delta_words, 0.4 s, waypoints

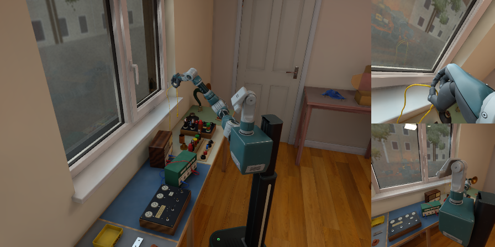R -101 621 1895, -41 89 23, -46 -41 79, 0, tips 18 38 107, 19 50 109, 7 45 62, -10 43 55, -22 42 50. Base. Camera 1084, 0 45 90, 100 1 0

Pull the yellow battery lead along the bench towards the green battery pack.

R left 10 up 97 near 39 tipaway 5 ccw 2 tipleft 3 open 1t502516490i503485488r499501499l500501500 B500500500
